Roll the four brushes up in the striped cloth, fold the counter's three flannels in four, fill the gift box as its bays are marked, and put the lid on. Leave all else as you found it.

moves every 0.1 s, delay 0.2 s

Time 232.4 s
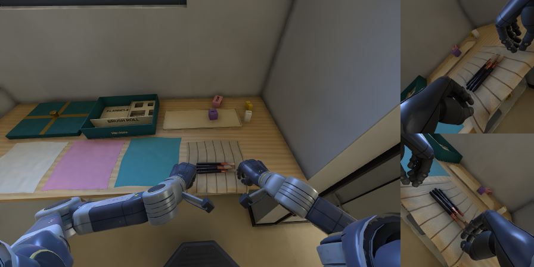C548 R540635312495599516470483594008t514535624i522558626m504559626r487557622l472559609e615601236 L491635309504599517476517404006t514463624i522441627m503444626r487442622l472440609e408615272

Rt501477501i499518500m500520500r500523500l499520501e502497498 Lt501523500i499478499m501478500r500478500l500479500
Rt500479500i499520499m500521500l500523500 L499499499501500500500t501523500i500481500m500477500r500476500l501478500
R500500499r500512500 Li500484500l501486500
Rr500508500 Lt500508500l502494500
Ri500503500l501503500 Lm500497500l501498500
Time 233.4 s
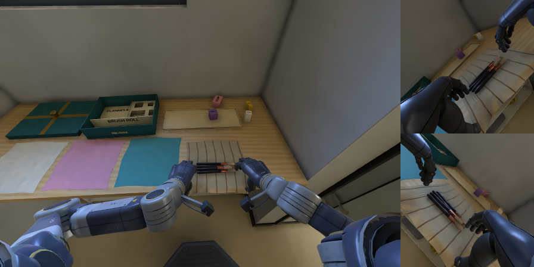C548 R540634311494598519471480593064t515508624i521586625m504586625r487587622l473589609e616600233 L491634308505598520477520405064t515493624i521414625m504414626r487413621l473412610e407615270

B455501501
Ll500501500 B458501501
Ll500501500 B470500500
B487500500
hold
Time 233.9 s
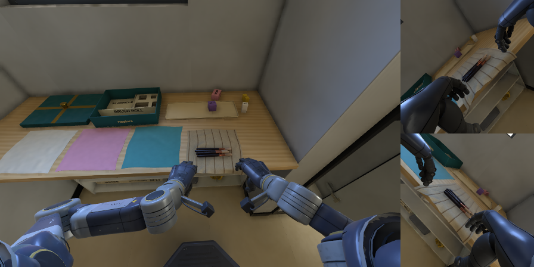C548 R540634313494598520471479593064t515508624i521586625m504586625r487587622l473589609e616600237 L491634310505598521477521405064t515493624i521414625m504414626r487413621l473412609e407615274

hold
hold
hold
hold
hold
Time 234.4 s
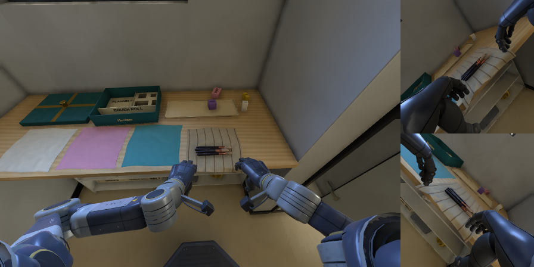C548 R540634312494598519470480593064t515508624i521586625m504586625r487587622l473589609e616600234 L491634308505598520477520405064t515493624i521414625m504414626r487413621l472412609e407615271

hold
hold
hold
R500502501502501500500e501500498 L499502501502499500500
R500505504504501501500e500499496 L498505504504499499500
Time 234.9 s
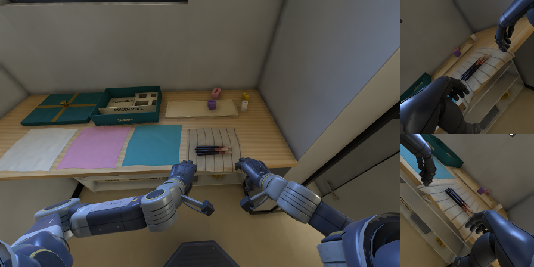C548 R540634312494598520471480593064t515508624i521586625m504586625r487587622l473589609e616600234 L491634309505598520477520405064t515493624i521414625m504414626r487413621l472412609e407615271

R500508507506501502500e500499495 L497508506506498499500
R500510509508502502500e499500494 L497510509508497499500
R500511510509502502500e497503493 L497511511509497498500
R500512511509502503500e494506491 L496512512509497498500
R500513511510503503500e491510489 L496513512510497498500
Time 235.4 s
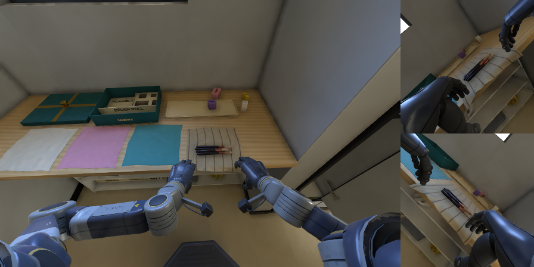C548 R540639317492595532474467591064t515508624i521586625m504586625r487587622l473589609e615600231 L489639314505595532482533407064t515493624i521414625m504414626r487413621l472412609e404614269

R499513511510503503500e489512489 L496513512510496498500
R499512512510502503500e489513492 L496512512510496498500
R500511513510502502500e491512496 L497511513510497498500
R499509514510502502500e491511501 L499509514510498498500
R498506515509501502500e491511503 L500507515509498498500
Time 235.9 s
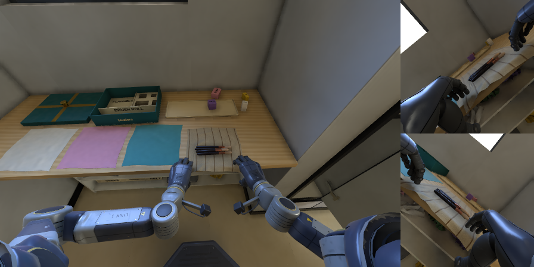C548 R540646325489587549481450584064t515508624i521586625m504586625r487587622l473589609e610606227 L487645322506587550489550414064t515493624i521414625m504414626r487413621l472412609e403614267

R497504515508501502500e492511505 L501504515508498499500
R497501514508501501500e494510508 L501501514508498499500
R498500511506501501500e496507507 L501500511506499499500
R499499508504501501500e497505505 L501500507504499500500
Re498502503 L500499503
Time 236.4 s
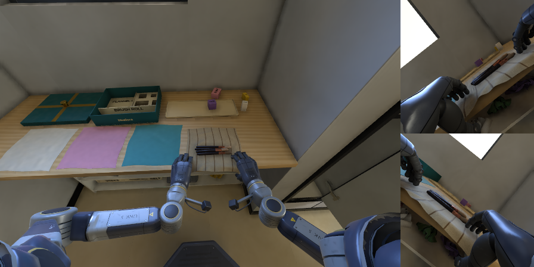C548 R538648334487578561484438576064t515508624i521586625m504586625r487587622l473589609e607611230 L488648331506578562493563422064t515493624i521414625m504414626r487413621l472412609e405616267

R499500500501500500500 L500499500501500500500
R499500499
hold
hold
hold
R501499499
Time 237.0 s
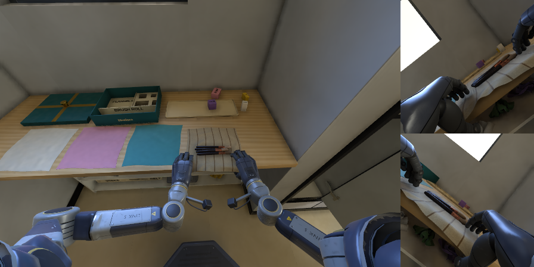C548 R538648335487577563485436575064t515508624i521586625m504586625r487587622l473589609e606612230 L488648332505577564493564424064t515493624i521414625m504414626r487413621l472412609e406616267

hold
R500499500
hold
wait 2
R500498497t500504500i500499500m500499500r500497500l500497500e504497503 L499499499t500497500i500501500m500501500r500502500l500502500
R500497496t501509500i500496500m500498500r500495500l500495500e507494506 L499498499t500492500i500504500m500502500r500504500l500504500
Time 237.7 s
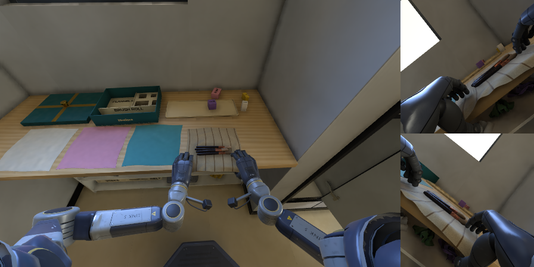C548 R538648335487577563484436575064t515508624i521586625m504586625r487587622l473589609e606612230 L488648332505577564493564424064t515493624i521414625m504414626r487413621l472412609e406616267

R500498496t500502500i500499500m500499500r500495500e507494507 L499497498t500499500i500501500m500501500
R500498497499500500500t500506500i500496500m500497500r500495500l499496500e507494508 L499497497t500494500i500504500m500503500r500505500l500504500
R500497498t500502500i500497500m500497500l500498500e507493509 L500498497t500498500i500503500m500504500
R500497498t500504500i500495500m500495500r500495500l500496500e506493509 L500498497t500496500i500505500m500505500r500505500l500504500
R500498497499500500500i500495500m500495500r500497500e506494508 L500498497t500497500i500505500m500505500
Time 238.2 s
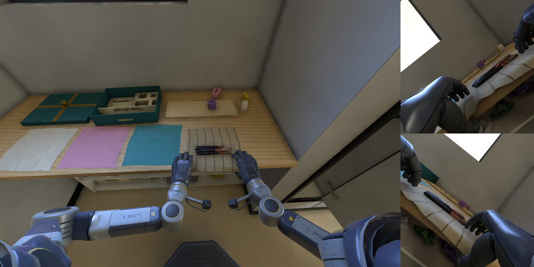C548 R538646334487577562485437576055t515514624i521583625m504584626r487581622l472583610e610608234 L488647331505577564493564424056t515488625i521417625m504416626r487418621l472417609e405616267

R499498497t500504500i500495500m500495500r500496500l500496500e506494509 L499498497i500502500m500501500r500504500l500504500
R500498498i500495500m500495500r500497500l500497500e506493509 L499498498499499500500t500491499i500504499m500502499r500503500l500503500
R500497498i500499500m500499500r500496500l500496500e505493509 L500497498t500496500i500505500m500506500r500504500l500505500
R500497497499500499500t500508499i500496499m500497499r500496500l500496500e505493509 L500497497t500496500m500505500l500503500
R500498497t500504500i500495500m500494500r500496500l500496500e505494508 L499498497t500503500i500504500m500505500r500505500l500504500
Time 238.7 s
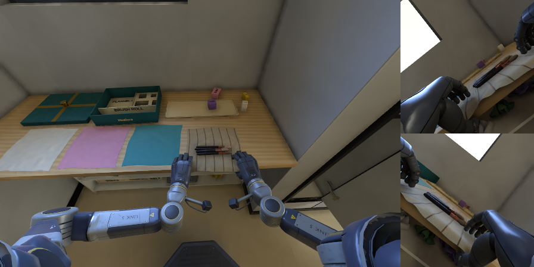C548 R539646333487578561485437576043t515518624i521576625m504576626r487575622l473577609e613605239 L488646330505577563494563423044t515481624i521423625m504421625r487424621l472422609e405616267

R500498497499500500500t500503500i500496500m500495500r500497500l500497500e503496505 L499498497t499500500i500501500m500501500r500505500l500504500
R500498497t500502500i500497500m500495500r500496500l500496500e502497502 L500498497t500495499i500502499m500502499r500505500l500504500
R500498498t500503500i500496500m500496500 L500498497t500497500i500503500m500503500r500502500l500503500
R500498498499500500500t500501500i500499500m500499500r500496500l500496500 L500498497t500496500i500504500m500505500r500503500l500504500
R500497497t500506499i500497500m500498500r500496500l500496500 L499498497499500500500t500497501
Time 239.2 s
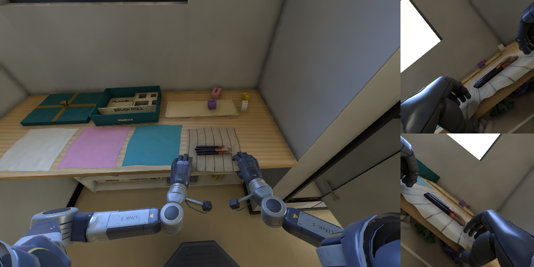C548 R539645332488579560484439578032t515524624i521571625m504570625r487570622l472572609e615602241 L488645329505577563494563423036t515479624i521428625m504427625r487431621l472428609e405616266

R500497497t500503500i500496500m500495500r500496500l500496500 L499498498t500496500i500504500m500505500r500504500l500505500
R500499497499500499500l500497500 L499498498t500496500i500504500m500505500r500503500
Rt500502501i500496500m500495500r500496500l500496500 L500499497t500495500i500504500m500505500r500504500l500504500
R500500498i500496500m500496500 L500500497i500504500m500505500r500504500
R500500497499500500500t500503500i500496500m500495500r500495500l500496500 L500500497t500496500i500504500m500505500r500504500l500504500
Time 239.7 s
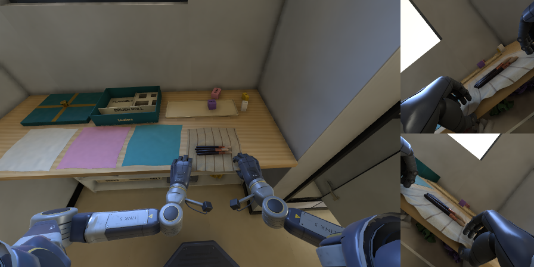C548 R539644331488580558484440579022t515528624i521565625m504565625r487564622l472566609e616601241 L488644328505578562494563422025t515474624i521434625m504434625r487435621l472434609e405616266

R500498497t500504500i500496500r500497500 L499499497t500495500i500504500m500505500r500504500
R500497497t500505500i500496500m500495500r500496500l500496500 L499498497t500495500i500504500m500505500r500504500l501505500
R500498497i500496500 L499497497499500500500t500495500i500504500r500504500
R500498497499500500500t499505500i500496500m500495500r500494500l500494500 L499497497t500495500i500504500m500505500r500505500l500505500
R500497498t499505500i500496500m500494500r500494500l500494500 L499497498t499495500i500504500m500505500r500505500l500505500
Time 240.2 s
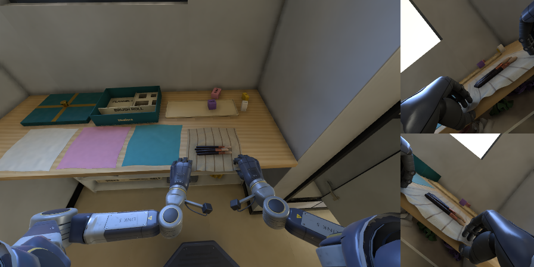C548 R539644330488581558484441579011t516533624i521559625m504558626r487558622l472561610e616600241 L488644327505578562494562422011t515467625i521440625m504442625r487441621l472440609e405616266

R500497498t500505500i500495500r500494500l500494500 L500498498t499495500i500504500m500505500r500505500l500505500
R500498498t500505500i500495500m500494500r500494500l501494500 L500498498t500495500i500505500m500505500r500505500l500505500
Rt500505500i500495500m500494500r500494500l501494500 Lt500495500i500505500m500505500r500505500l500505500
Rt500505500i500495499m500494499 Lt500494500i500505500m500506500r500505500l500505500
Rt500507500i500494499m500497499 Lt500493499i500506499
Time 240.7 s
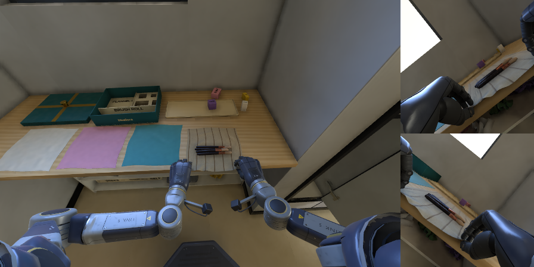C548 R539643329488581557484442580000t515539625i521553626m504552626r487550622l472552610e617599241 L487643326505579562494562422000t515460625i521446626m504449626r487449622l472447609e404616266

Rt500508499 Li500507498
Rt500508497i500496498m501495497 Lt501490497i499506498m501505498
Rt501513496i499492497m501494497 Lt501487496i499507498m501505497
Lt501486495m501506497
R500501499499500500500 Lt501487496
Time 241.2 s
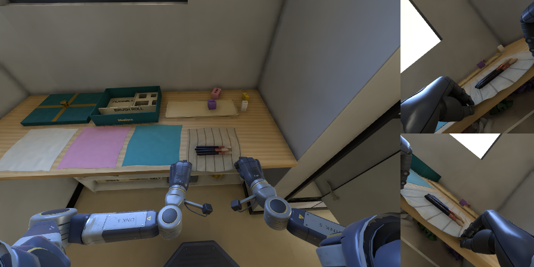C548 R539642329488581557484442580000t515541626i521552626m504551627r487547622l473549610e617599241 L487642326505578562494562422000t515460626i521448626m504450627r487453622l472451609e404616266

Rt501513496i500491497m500494498 Lt501486495i499507497
Rt501514495m500493497 Lt501485495i499508497
Rt501515495i499490496
Rt501516494i498489496e496506493 Lt501484495
Rt501517494m501493497e492511485 Lt501483494i499509496m500507496
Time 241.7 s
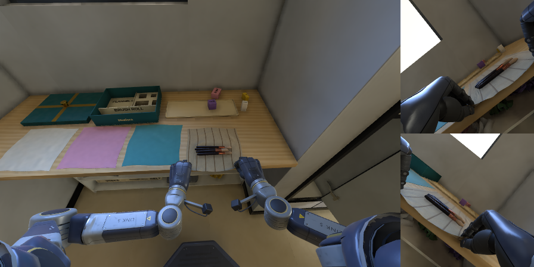C548 R539642329488582556484442580000t515542626i522552626m503550627r487547622l473549610e617599241 L487642326505578562494562422000t515459626i521448626m504450627r487453622l472451609e405616266

Rt501518494i499488496e491511483 Lt501482493i499510496
R500499501499500499500t502519493i499487495m501492496 L499499501499501500500t501481493
R500496502498500499500t502521492 L499496502498501500500t501481493i498512496m501507497
R500493504497500499500t502522492i498487495 L499492504496501500500t502480492i498512495m502507497
R500490505495499499500t502524491i498487495 L500489505495502501500
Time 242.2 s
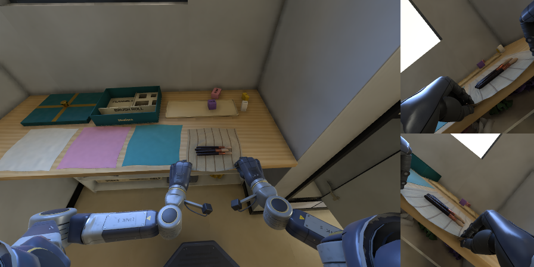C548 R539642329489582556483443581000t515541626i522551626m503548626r487547622l473549610e615602238 L487642326505579561493561421000t515458625i522447626m503452626r487453622l472451609e404615267

R501489506494498499500t502525490m501494496 L500488507494503501500t501483494i499510496m501505497
R500489508493498498500t502526490i498485494e509483526 L500488508493504501500t501482494i498511496
R499488509492497498500t502526489m502493496 L499488510492504501500t501487496i498509497m500505498
R499488510492497498500 L499488512491504501500t501488496m501504498
R499490511492497498500 L499489512490504502500i499509497
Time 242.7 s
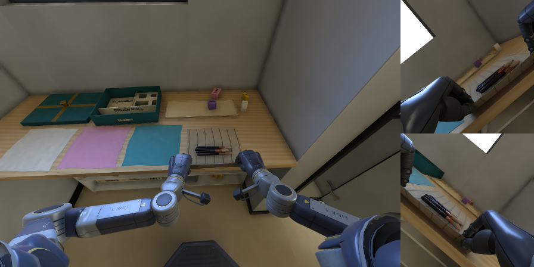C548 R539637333489588545479453586000t515542626i521552626m503547625r487547622l473549610e620593251 L487637330507586551488551415000t515457625i522446626m503452626r487453622l472451609e402612269

R499491512491497497500 L500490513490504502500
R500492513491497497500 L500492513490504502500
R499494513491497497500 L499494513490504502500
R499495512491497497500 L499495513490504502500
R499496512490497497500 L500496514490504502500e501480520
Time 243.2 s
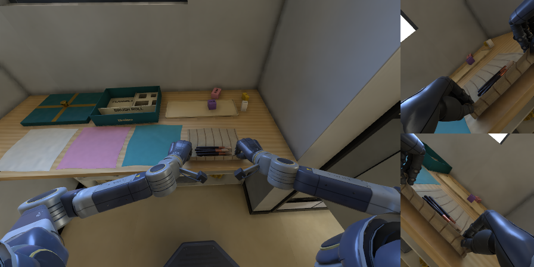C548 R539633339492595529472470591000t515542625i520552626m505549626r487547622l473549610e621573270 L487632337507594532480533408000t515457625i522447627m504452626r487453622l472451609e402605278

R500497513490497497500 L500497514490504503500
R500498514491497497500e485459525 L500498514490504503500
R499499514491497497500 L500499514490504502500
R499501513491497497500e482472521 L500501514491504502500
R500502513492497497500e484484517 L500503515491503503500
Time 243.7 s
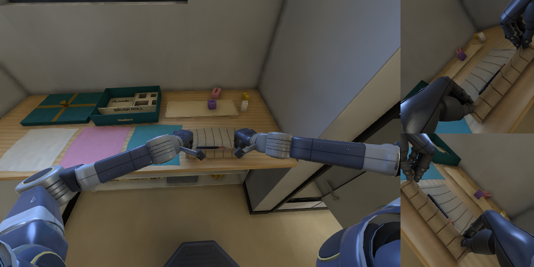C548 R539631346497599511465489593000t515542625i520552626m505549626r487547622l473549610e614551284 L487631344503599513471513405000t515457625i522446627m504452626r487453622l472451609e404595288

R500504514492497496500e485491517 L500504515491503504500
R500505513491497496500 L500505514490503504500
R499506512491497496500 L500506514490503503500
R499507511492497497500 L500508512492503503500
R499509510492498497500 L500509511493502503500t501486495i498511496m501505497
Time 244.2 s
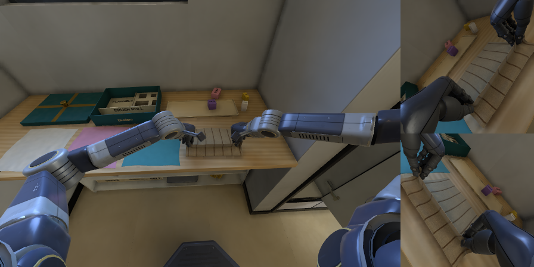C548 R539634354504600494459507591000t515542625i520552626m505548626r487547622l473549610e605545293 L487633352497600493465493407000t515457625i522446627m504452626r487453622l472451609e410588296

R499510509493499497500 L500510509493501503500t501489496i499509497
R500509507495499497500 L500510507494501502500
R500508504496499497500 L500509505496501502500
R499506502496500498500 L499507503497500502500
R499503501498500499500 L499503502498500501500
